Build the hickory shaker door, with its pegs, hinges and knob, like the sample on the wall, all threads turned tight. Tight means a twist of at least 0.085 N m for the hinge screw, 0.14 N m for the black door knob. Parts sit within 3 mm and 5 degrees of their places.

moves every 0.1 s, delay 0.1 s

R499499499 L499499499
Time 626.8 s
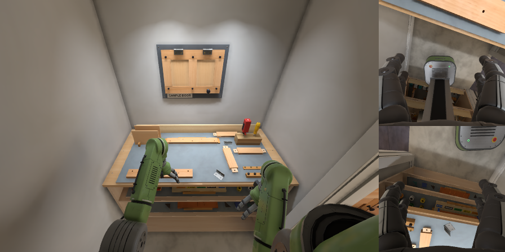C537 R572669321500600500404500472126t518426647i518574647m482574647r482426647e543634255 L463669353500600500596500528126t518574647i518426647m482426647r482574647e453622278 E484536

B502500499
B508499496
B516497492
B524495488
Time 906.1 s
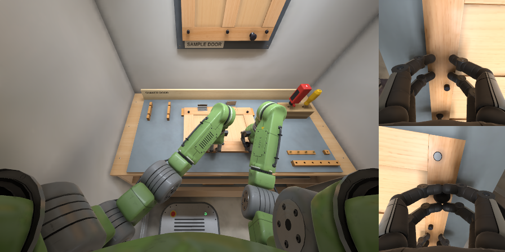C557 R571663328500600500506500400000t519495630i518508631m482508631r482493631e551622257 L527665329500600500500500600023t519520646i518481646m482480646r482519647e476613272 E500556

R499502500500557500500e500503502 Lm500500501
R499502500499556500500e500500501
R498502500499556500500e500500501 Lr500501500
R498501500500556500500e500502501
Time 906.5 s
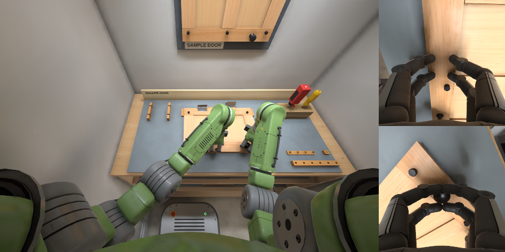C557 R571664328500600500430500429000t519495630i518507631m482507631r482493631e551624258 L527666329500600500500500600023t519520646i518481647m482480647r482519647e476614272 E500556

R499501500500556500500e500502501 Li500497501
R499502500500556500500e500500501
R499502500500556500500e500500501
R499501500500556500500e500500501
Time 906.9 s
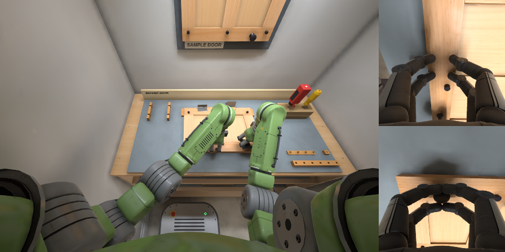C557 R571664328500600500400500504000t519495630i518507631m482507631r482493631e551624258 L527666329500600500500500600022t519519646i518481646m482481647r482519646e476614272 E500556

R499501500499556500500e500500501
R499501500499556500500e500501501
R499501499500556500500e500501500 Li500496501r500501501
R499501499500557500500e500501499
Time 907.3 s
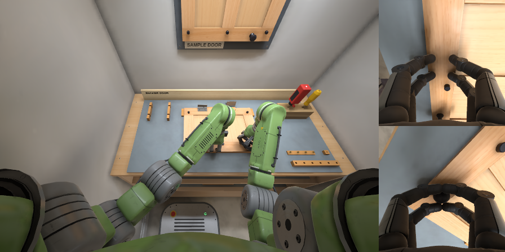C557 R571663328500600500436500577000t519495630i518507631m482507631r482493631e551623258 L527666328500600500500500600022t519519646i518481646m482480647r482519646e476613272 E500556

R499501499500557501500e500500499
R498501499500556501500e500500499
R498501499500556500500e500501499 Lm500501500
R498501499500552500500 Lm500501500
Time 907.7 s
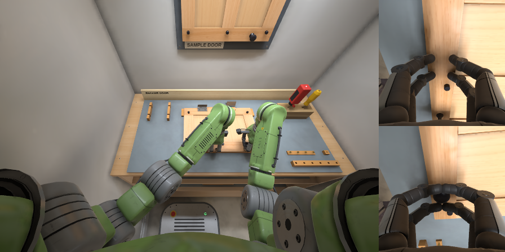C557 R571664328500600500514500599000t519495630i518507631m482507631r482493631e551624257 L527666328500600500500500600023t519519646i518480647m482480647r482519647e476613272 E500556

R498501499500533500500 Lm500500499r500502500
R499501500500513500500 Lm500500499
Lm500499500
Lm500500501r500502501
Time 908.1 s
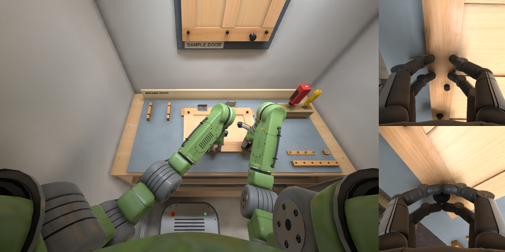C557 R571664328500600500552500585000t519495630i518507631m482507631r482493631e551625258 L527666329500600500500500600023t519519646i518480646m482481646r482519646e476613272 E500556

Lr500502501
hold
Rt500501497i500494495m500494495r500507495
Rt500493500i500504498m500504498r500497498
Rt500488501i500511500m500511500r500490500
R498500499t500487502i500512501m500512501r500488501 Li500498501
Rt500491501i500513502m500514502r500487502
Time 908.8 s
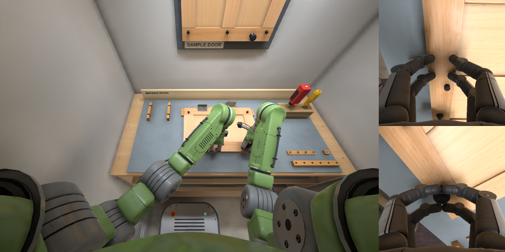C557 R571664328500600500552500585003t519489630i518509629m482508629r482491629e551625258 L527666328500600500500500600023t519519646i518480646m482481646r482519646e476613272 E500556

Rt500497499i500512502m500513502r500495500
Ri500505501m500505501r500499500 Lm500499500
R500500500500496500500t500501500i500499500m500499500
R500499499500477500500r500501500
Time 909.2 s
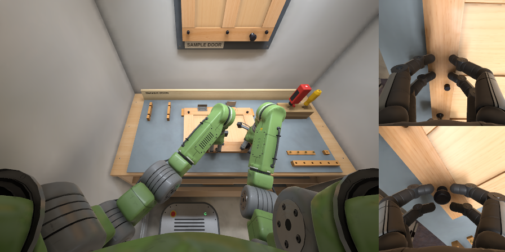C557 R571664328500600500552500585024t519481630i518521631m482521631r482480631e551625258 L528666328500600500500500600023t519519646i518480646m482481647r482520646e476613272 E500556

R499499499500456500500 Lr500502501
R499500499500446500500
R499500499500445500500 Li500498502
R499500499500445500500 Lm500499501
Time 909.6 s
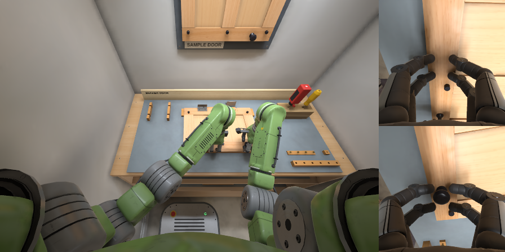C557 R571664328500600500500500600021t519482631i518519631m482519630r482481631e551623257 L528666328500600500500500600023t519519646i518480646m482481646r482519646e476613272 E500556

R499499500500444500500
R500499500500445500500
R500500499500445500500 Li500498501
R499500499500445500500
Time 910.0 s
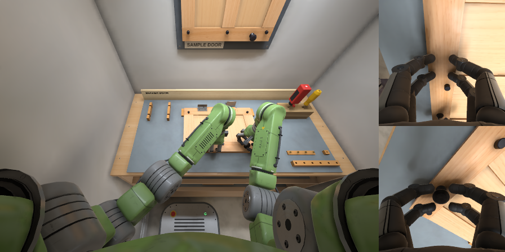C557 R571664328500600500433500574021t519482631i518519631m482519630r482481631e550619256 L528666328500600500500500600023t519519646i518481647m482481647r482520647e476613272 E500556

R499499500501445500500e500496499 Lm500500499
R499499500501445500500e500500500
R500500499500444500500e500501501
R499499499500444500500e500500501 Lm500500501
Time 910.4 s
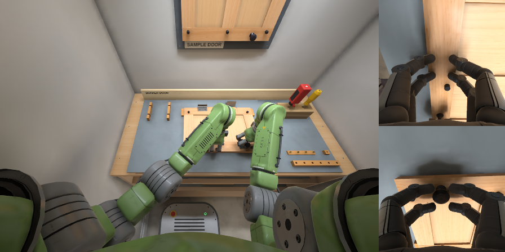C557 R571664328500600500401500490021t519482631i518519631m482519630r482481631e550616256 L528666328500600500500500600023t519519646i518480647m482481646r482520647e476613272 E500556

R499499500500445500500e500500500 Lm500500501
R499500500500445499500e500500500
R499500499500445499500e500500499
R499500499500444500500e500500499
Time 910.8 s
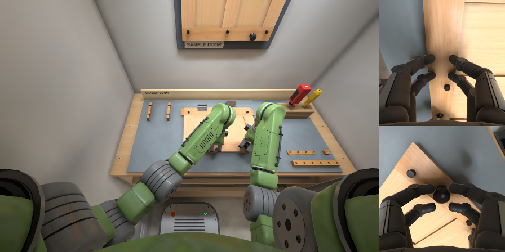C557 R571664328500600499441500419021t519482631i518519631m482519630r482481631e550616256 L528666328500600500500500600023t519519646i518480647m482481647r482520647e476613272 E500556

R500499499501445501500e500500499
R500499499501445500500e500501499
R499499499500445500500e500501500
R499500500500444500500e500500501
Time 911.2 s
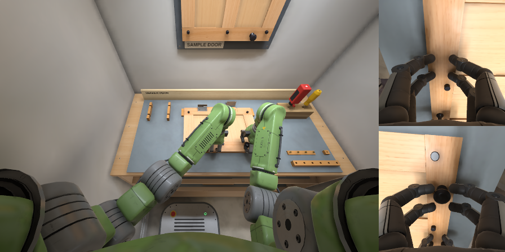C557 R571664328500600500510500400021t519482631i518519631m482519630r482481631e550617255 L528666328500600500500500600023t519519646i518480647m482481647r482520647e476613272 E500556

R500500500500448500500
R500500499500468500500e500499499
R499499499500489500500
hold
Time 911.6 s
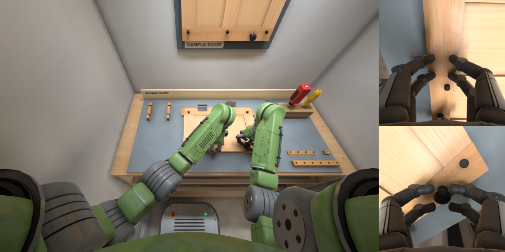C557 R571664328500600500578500438021t519482631i518519631m482519630r482481631e550616256 L528665328500600500500500600023t519519646i518480647m482481647r482520647e476613272 E500556

Rt500502500i500497500m500497500r500503500
Rt500504500i500495500m500495500r500505500
Ri500495500r500505500
Rt500504500i500495500m500495500r500505500 Lm500500499
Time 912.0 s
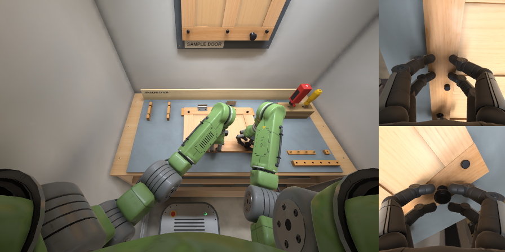C557 R571663328500600500579500439017t519483631i518517631m482517630r482484631e550615256 L528665328500600500500500600023t519519646i518480647m482481647r482520647e476613272 E500556

Rt500503500i500495500m500495500r500505500
Rt500503500i500495500m500495500r500505500
Rt500504500i500500499m500495500r500505500 Lm500499500
Rt500504500i500501500m500501500r500501500 Lm500500501
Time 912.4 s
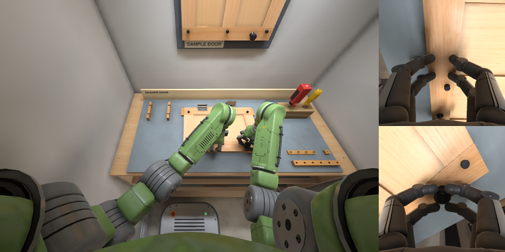C557 R571663328500600500579500439008t519488631i518512631m482512631r482489631e550615256 L528665328500600500500500600023t519519646i518480647m482481646r482520647e476613272 E500556

Rt500504500m500501500
Rt499500499i500496499m500496498r500503498 Li500498500
Rt499501497i500493496m500492496r500506496
Rt500502497i500493497m500493497r500506497
R499500499501503500500m500493497
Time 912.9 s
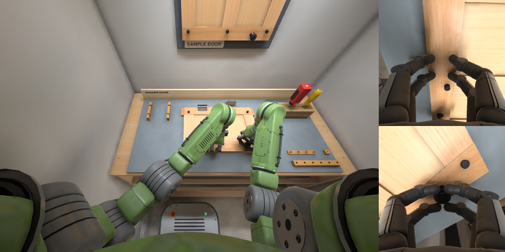C557 R571663328500600500579500439004t518490630i518511630m482509630r482492629e550615256 L528665328500600500500500600023t519519646i518480646m482481647r482520647e476613272 E500556

R499501500500523500500t500503499i500495498r500505498
R499501500500544500500i500494498m500495498r500506498 Li500499501
R499500500500554500500t500503499i500493497m500494497r500507497
R499501500500556500500t500504498i500492496m500493496r500508496
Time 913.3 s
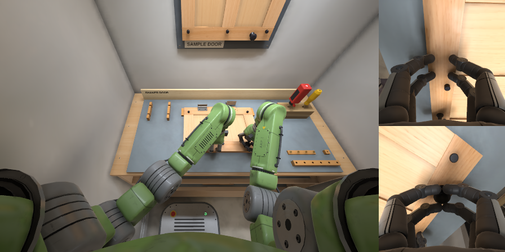C557 R571663328500600500546500411002t518492629i518509630m482508629r482493630e550617256 L528665328501600500500500600023t519519646i518480646m482481647r482520647e476613272 E500556

R499501500500556500500t500505498i500491496m500492496 Lr500501500
R499501499499556500500t500505497i500490495m500491495r500510495
R499501499499556500500m500490495
R499501500500556500500t500506497i500490495e500504501
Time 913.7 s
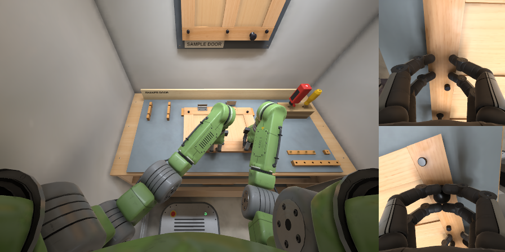C557 R571663328500600500464500407000t519492630i518509630m482507630r482493630e551622257 L528665328500600500500500600023t519519646i518480646m482481647r482520646e476613272 E500556

R498501500500556500500e500499500 Li500499501r500500501
R498501500499556500500e500499500 Lm500499500
R499501500499555500500e500500500
R499501500500556500500e500501500
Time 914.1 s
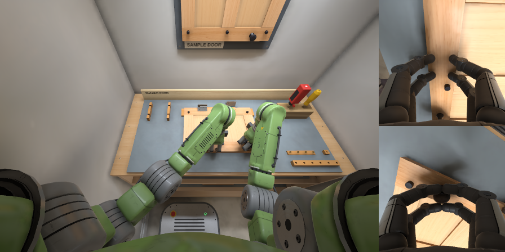C557 R571664328500600500411500454000t519493630i518508630m482506630r482493630e551623258 L527666329500600500500500600023t519519646i518480647m482481647r482520647e476613272 E500556

R499501499500556500500e500501498
R499501499500556500500
R498501500500556500500e500502501
R498501500500556500500e500499501 Li500500501m500501500
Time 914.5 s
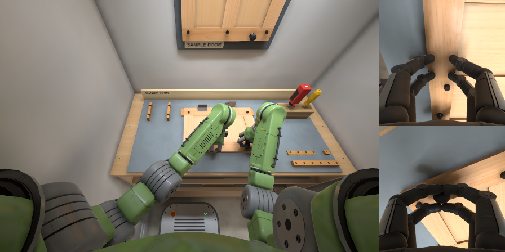C557 R571664328500600500406500535000t519493630i518508630m482506630r482493630e551624257 L528666328500600500500500600023t519519646i518480647m482480647r482519647e476613272 E500556

R498501499500555501500e500500501
R499501499500556501500i500489494m500490494r500512494e500502501
R499501499500556500500e500501501
R499501499500556500500e500501501
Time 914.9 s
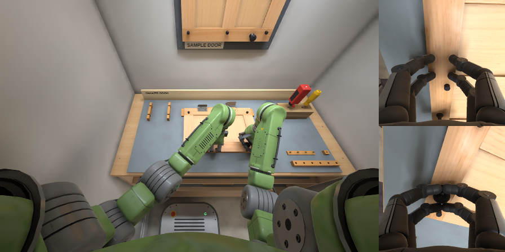C557 R571664328500600500474500596000t519493630i518508630m482506630r482493630e551624257 L528666328500600500500500600023t519519646i518480647m482481647r482519647e476613272 E500556

R499501499500556500500e500501501
R499501500500552500500e500501501
R499501500500533500500 Lr500501500
hold
